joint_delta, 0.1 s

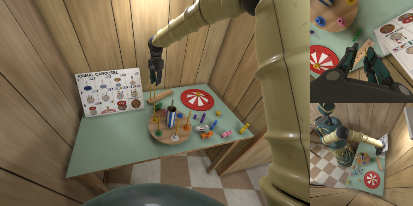R joints 131 2 32 82 -29 -58 68, 827 30 226, -1 0 -100, 51 86 0, 26. Torso joints 580. Base. Head 3 43. Camera 133 4 674, 73 3 -68, 5 -100 0

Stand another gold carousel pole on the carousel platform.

R448484495409499477472501 B500500500 E500500
